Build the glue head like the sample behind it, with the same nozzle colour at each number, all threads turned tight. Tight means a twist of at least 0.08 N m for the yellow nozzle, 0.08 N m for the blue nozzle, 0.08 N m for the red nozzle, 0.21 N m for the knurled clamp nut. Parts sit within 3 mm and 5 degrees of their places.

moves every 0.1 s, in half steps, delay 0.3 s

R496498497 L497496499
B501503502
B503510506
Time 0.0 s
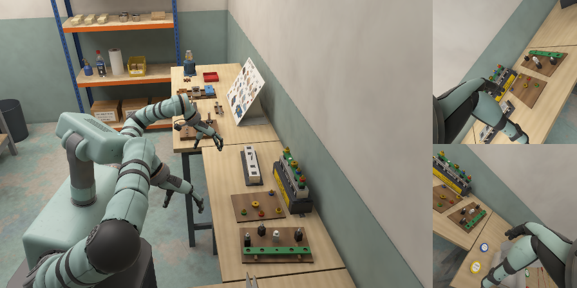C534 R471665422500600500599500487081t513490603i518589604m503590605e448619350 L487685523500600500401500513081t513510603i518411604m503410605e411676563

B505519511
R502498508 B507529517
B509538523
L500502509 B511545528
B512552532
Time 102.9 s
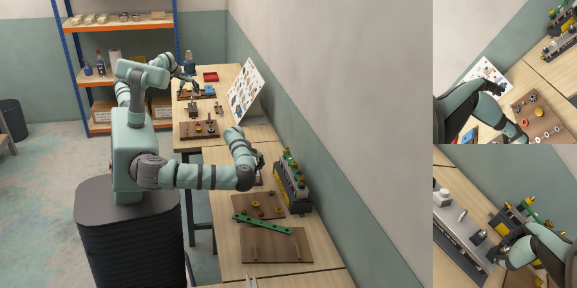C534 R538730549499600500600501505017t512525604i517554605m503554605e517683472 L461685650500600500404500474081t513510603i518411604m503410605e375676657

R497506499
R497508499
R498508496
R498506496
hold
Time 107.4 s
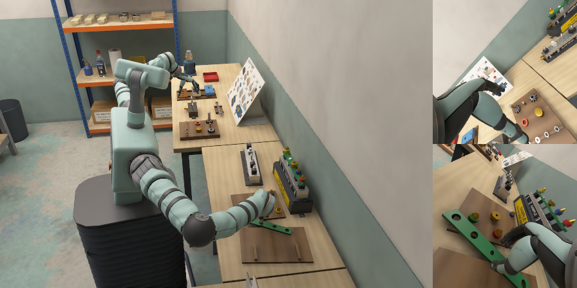C534 R540741480500600500540500592036t512515604i517564605m503564606e482676410 L461685650500600500404500474081t513510603i518411604m503410605e375676657

hold
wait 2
Rt501505500i500495500m500494500
Ri500490500
Rt500505500i500495500m500494500
Rt500504500i500495500m500494500
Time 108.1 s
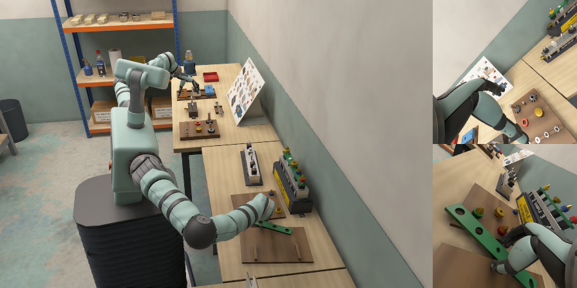C534 R539745480500600500540500592036t512515604i517564605m503564606e482678410 L461685650500600500404500474081t513510603i518411604m503410605e375676657

Ri500497499m500498499
Rt501513497i500490497m500496498
Rt502523493i500485495m500493497
Rt503526491i500484495m500492497
R498496501t503526491i499483494m500491497
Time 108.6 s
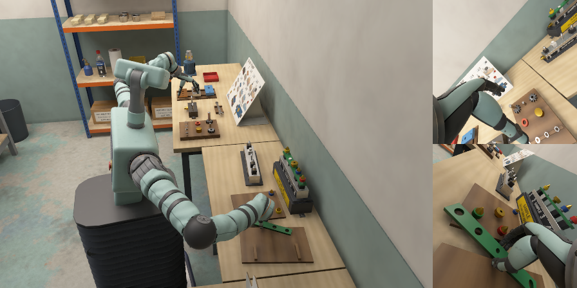C534 R539745480500600500540500592025t513519605i517557605m503557606e482678410 L461685650500600500404500474081t513510603i518411604m503410605e375676657

R498492501i499482494
R499484498
R499476498t503524491i499483494m501492497
R500466500t503523491i499486495
R497462499t504521492i499489496m500494498
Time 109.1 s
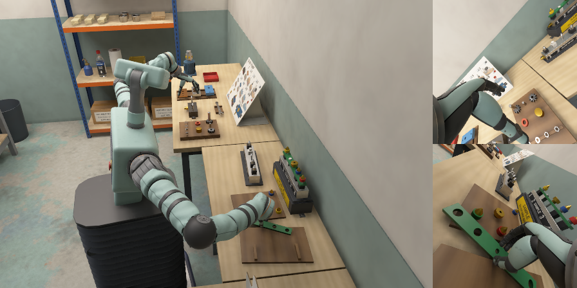C534 R539744480500600500540500592017t513524604i518553605m503554605e482678410 L461684650500600500404500474081t513510603i518411604m503410605e375676657

R497464499t504518494i499492497m500496499
R498472501t504515495i499494498m500497499
R498482501t504513497i499495499m500498500
R499490498t504511497
R499494498i500495499
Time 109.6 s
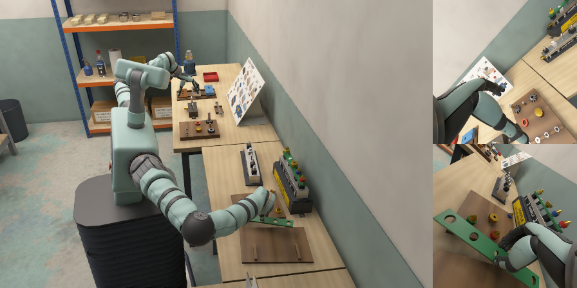C534 R539737480500600500540500592016t511523604i518551604m504553604e481674409 L461684650500600500404500474081t513510603i518411604m503410605e375676657

Rt502509497m500498499
Rt498494502i500505501m500501501
Rm500502501
hold
hold
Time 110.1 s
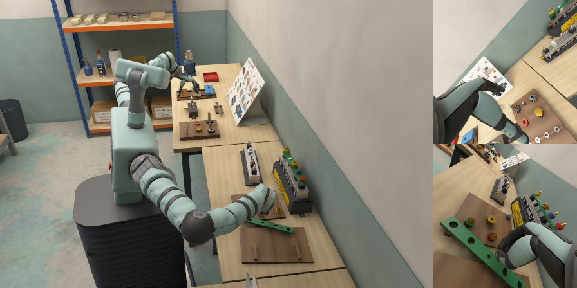C534 R540735480500600500540500592004t515533601i518547604m504552604e481673409 L461684650500600500404500474081t513510603i518411604m503410605e375676657

Rt500498500i500502500m500502500
Rt500493500i500508500m500507500
Rt500490500i500510500m500510500
hold
hold
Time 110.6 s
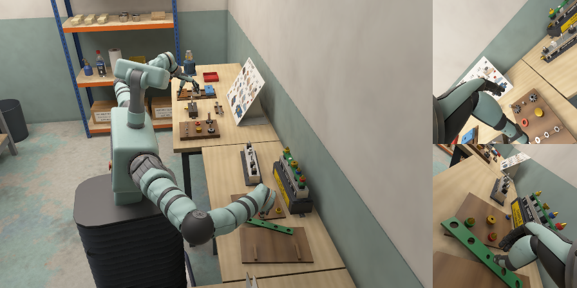C534 R540735480500600500540500592017t513525604i517554605m504555605e481673409 L461685650500600500404500474081t513510603i518411604m503410605e375676657

hold
R496518497500498500500
R496540497500496500500
R498544496
R498540496
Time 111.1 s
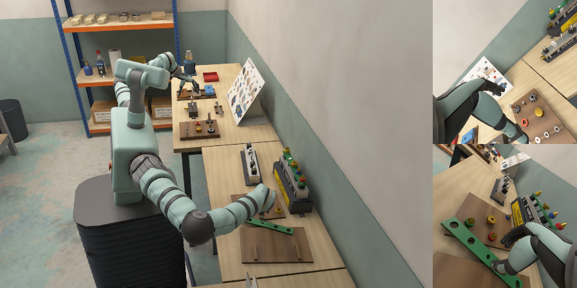C534 R540735480500600500540500592035t513515604i517563605m504564605e481673409 L461684650500600500404500474081t513510603i518411604m503410605e375676657

R497524499500500500500
R498508501
R498500501
R497500499
hold
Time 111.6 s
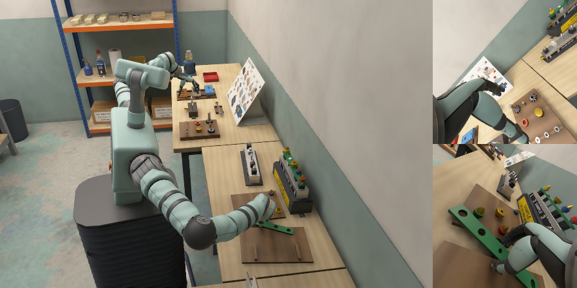C534 R539746480500600500538500592036t512515604i517563605m504564605e482679410 L462684650500600500404500474081t513510603i518411604m503410605e375676657

hold
Rt500500501
hold
Rt500503500i500498500m500497500
Rt500505500i500496500m500495500
Rt500505500m500495500
Rt500505500i500496500m500495500
R500502500t500506500i500496500m500495500
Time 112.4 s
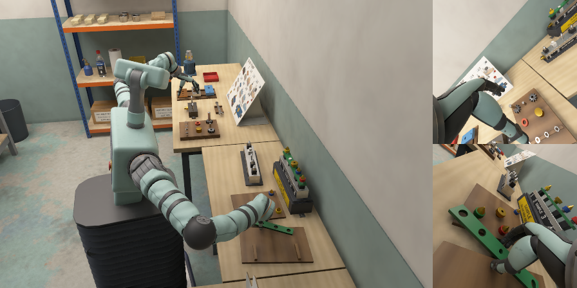C534 R539746480500600500538500592034t512516605i517562605m504562605e482679410 L461685650500600500404500474081t513510603i518411604m503410605e375676657

Rt500506500i500496501
hold
Rt500507498i500499499
Rt501515496i500494497m500496498
Rt502522493i500489496m500494497
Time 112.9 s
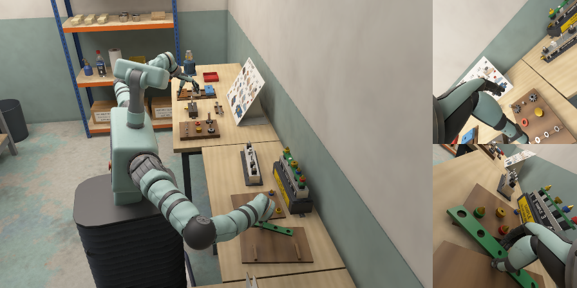C534 R539745480500600499538501592026t513518605i517557606m504556606e482679410 L461685650500600500404500474081t513510603i518411604m503410605e376676657

Rt502522493m500493497
Rt502522493i500488496m500492497
hold
R497498499
R497494499
R499486498
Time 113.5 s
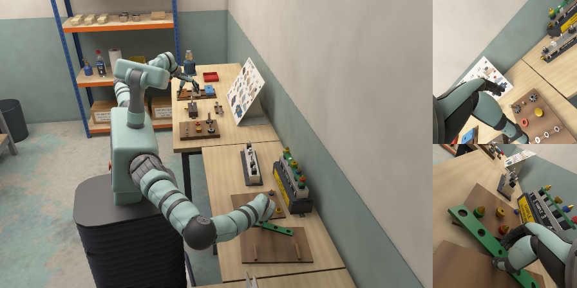C534 R539746480500600500538501592023t513521604i518556605m503556605e482679410 L461685650500600500404500474081t513510603i518411604m503410605e376676657

R499480498
R498472501
R498468501
R497468499
R497468499
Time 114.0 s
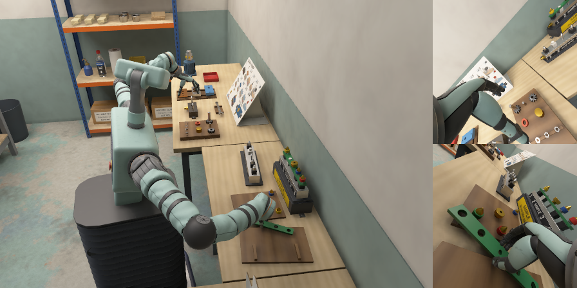C534 R539744480500600500538500592023t513521604i518556605m503556605e482678410 L462684650500600500404500474081t513510603i518411604m503410605e375676657

R498474501
R498480501
R499488498
R499492498
hold
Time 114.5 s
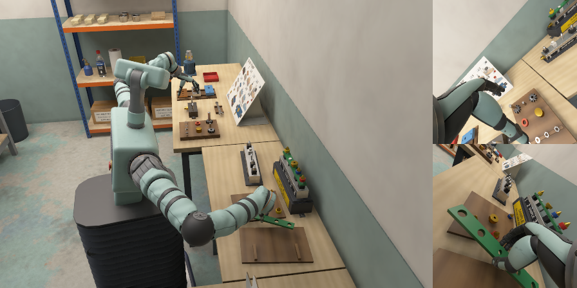C534 R539736480500600500539500592023t513521604i518556605m503556605e481674409 L461684650500600500404500474081t513510603i518411604m503410605e375676657

hold
hold
R495480509500506500500
R492466526500514500500
R485464553500522500500
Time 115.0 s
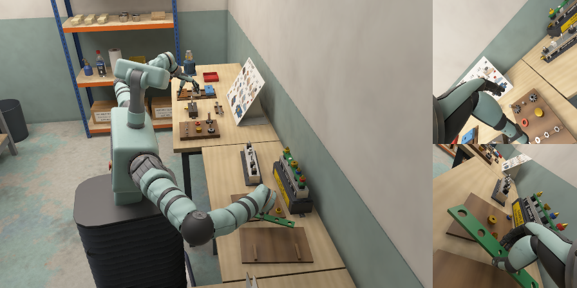C534 R539735480500600500538500592023t513521604i518556605m503556605e481674409 L461684650500600500404500474081t513510603i518411604m503410605e375676657

R479472578500528500500
R476478591500532500500
R475482598501534502500
R477482597502536499500
R477482597502536499500
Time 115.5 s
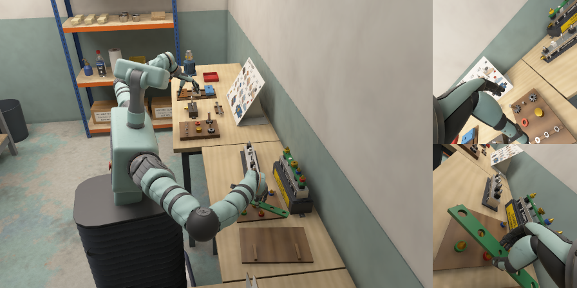C534 R536728494500600499555501584023t513521604i518556605m503556605e485673412 L461684650500600500404500473081t513510603i518411604m503410605e375676657

R479482596503536501500
R483484596503536501500
R492484596500534500500
R501484597500534500500
R509484595500536500500
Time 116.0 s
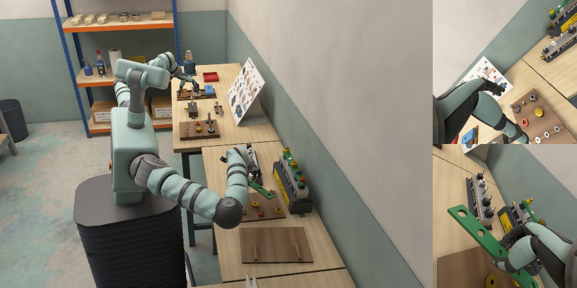C534 R531725521500600500579500561023t513521604i518556605m503556605e502680429 L461685650500600500404500474081t513510603i518411604m503410605e375676657

R513484595502536499500
R515484594502534499500
R517484594502534499500
R517484594502534499500
R517486589501534502500
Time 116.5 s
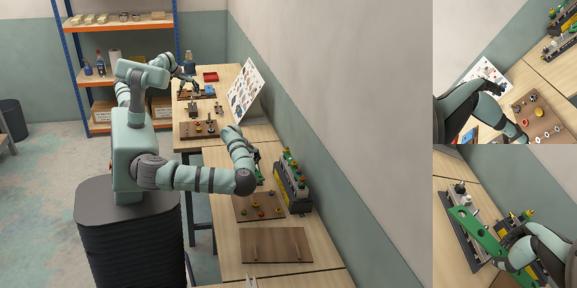C534 R533721548500600500595500532023t513521604i518556605m503556605e516679462 L461685650500600500404500473081t513510603i518411604m503410605e375676657

R514494573501528502500
R508504551502518499500
R505512524
R502516504
R500512496502502499500
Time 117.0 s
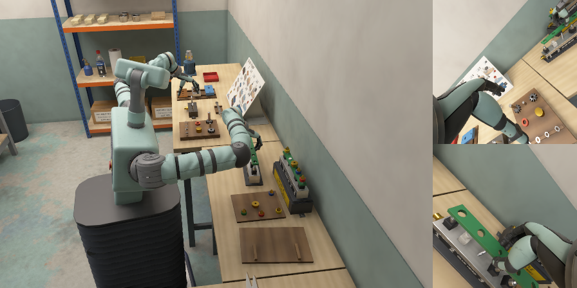C534 R537719572500600499600500504023t513521604i518556605m503556605e514674494 L461685650500600500404500473081t513510603i518411604m503410605e375676657

R500506496
hold
hold
R498496496
hold
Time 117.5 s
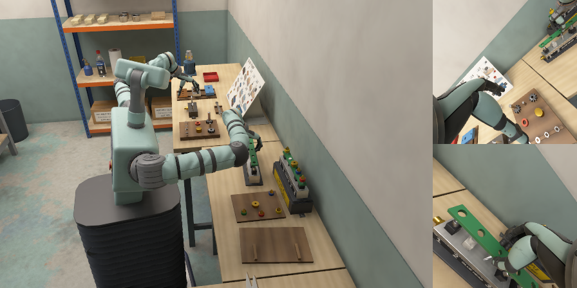C534 R538723574500600500600500501023t513521604i518556605m503556605e513676498 L461685650500600500404500474081t513510603i518411604m503410605e375676657

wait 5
R498496496
hold
hold
hold
R498498496500498500500
R497502495
R498502496500498500500
R496502497
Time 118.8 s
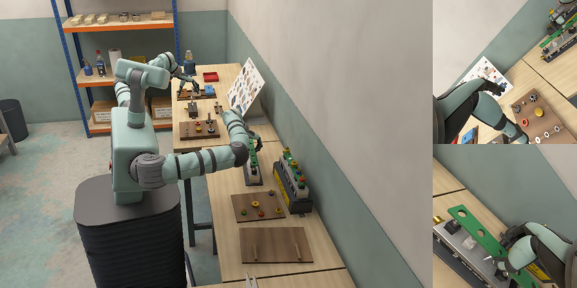C534 R538723574500600500600500501023t513521604i518556605m503556605e513676498 L461685650500600500404500474081t513510603i518411604m503410605e375676657

R496500497
hold
hold
Rt502521494m501491497
hold
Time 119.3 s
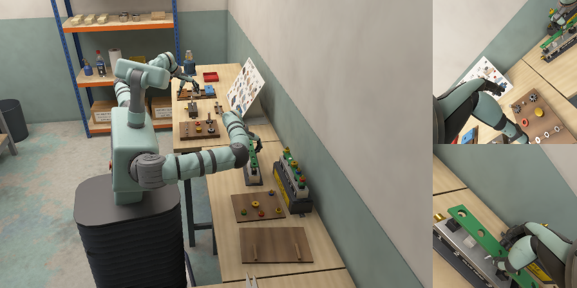C534 R538724574500600500600500503023t513521604i518556605m503556605e513677498 L461685650500600500404500474081t513510603i518411604m503410605e375676657

hold
R499498498
R500502500
R499506498
R499506498
R499504498
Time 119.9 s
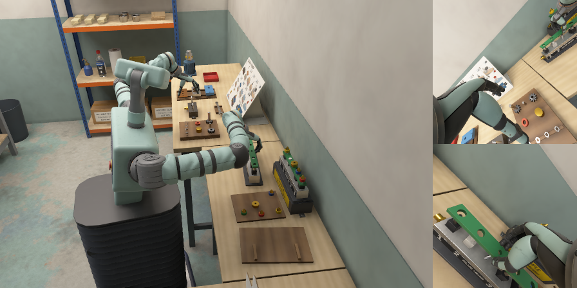C534 R538724574500600500600500503023t513520604i518555605m504556605e513677498 L461685650500600500404500474081t513510603i518411604m503410605e375676657

R498502496
R498500496
R498500496
R496500497
hold
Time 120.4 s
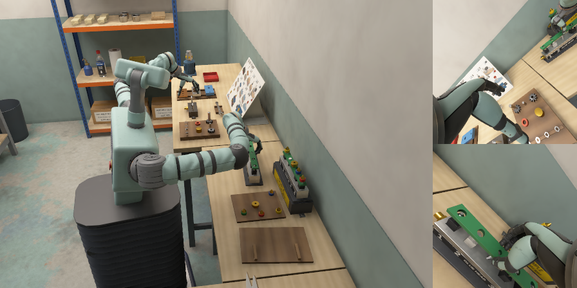C534 R538727574500600500600500503023t513520604i518555605m504556605e513679498 L461685650500600500404500474081t513510603i518411604m503410605e375676657

R496498497
R497498499
R498498501
R500498500
R499498498
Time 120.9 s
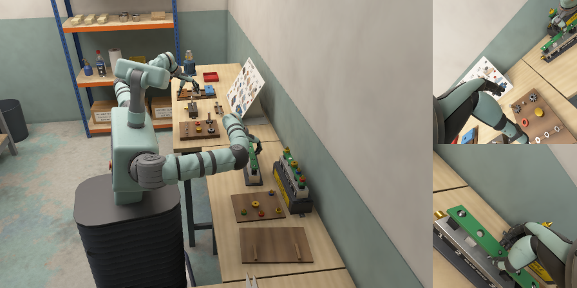C534 R538727574500600500600500503023t513520604i518555605m504556605e513679498 L461685650500600500404500474081t513510603i518411604m503410605e375676657

R498498496
hold
R498496496
hold
hold
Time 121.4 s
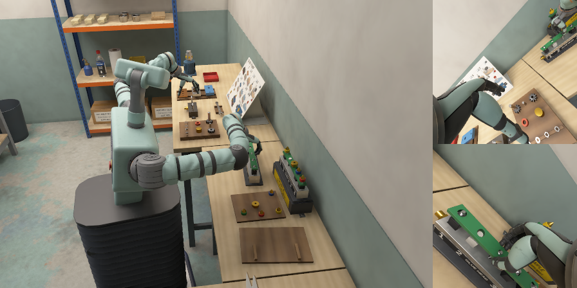C534 R538728574500600500600500503023t513520604i518555605m504556605e513680498 L461685650500600500404500474081t513510603i518411604m503410605e375676657

R498498496
R498502496
R499504498
R499504498
R496504497
R496502497
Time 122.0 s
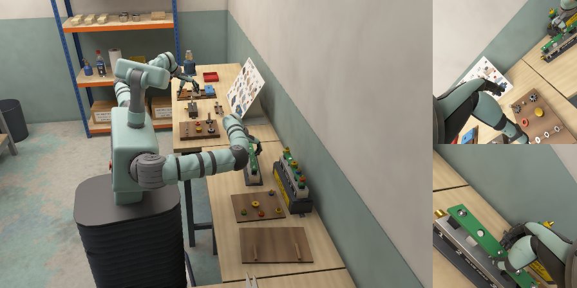C534 R538729574500600500600500503023t513520604i518555605m504556605e513680498 L461685650500600500404500474081t513510603i518411604m503410605e375676657

R498500496
hold
hold
hold
Rt501511497i499494498m500495498
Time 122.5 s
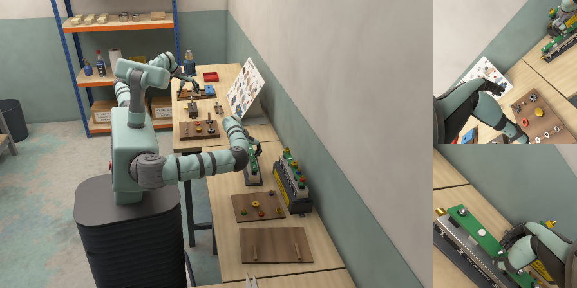C534 R538730574500600500600500503023t513520604i518555605m504556605e513681498 L461685650500600500404500474081t513510603i518411604m503410605e375676657

Rt500501500i500499500m500499500
R499494498500498500500t500499500i500501500m500501500
R498490496t500499500i500502500m500502500
R496476491t500499500i500502500m500503500
R491458480t500498500i500503500m500503500
R484440457502498499500t500493500i500509501m500509500
R478432433500492500500i500507501
R473434418500488500500t500496500i500505500m499506500
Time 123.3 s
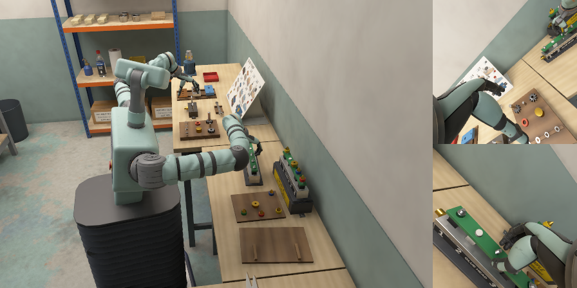C534 R538727573500600499600500504028t513518605i518558605m504558605e513680497 L461685650500600500404500474081t513510603i518411604m503410605e375676657

R470438412501488502500i500502500m499502500
R469442411499490503500
R468444411498490501500
R468442411498488501500
R469442409498488501500
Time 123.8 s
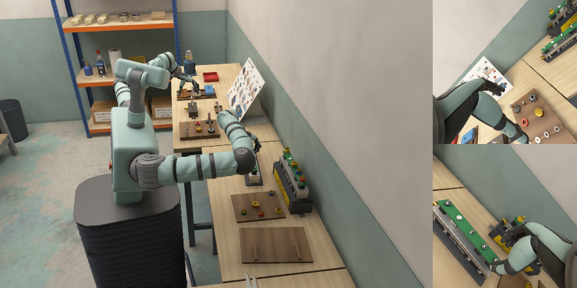C534 R531711553500600501599499512042t513512605i518566605m504567605e517669478 L461685650500600500404500474081t513510603i518411604m503410605e375676657

R469444409498490501500
R469444409499490503500e464474409
R469444409499488503500e456480406
R469444409498488501500e446480408
R469444409498488501500
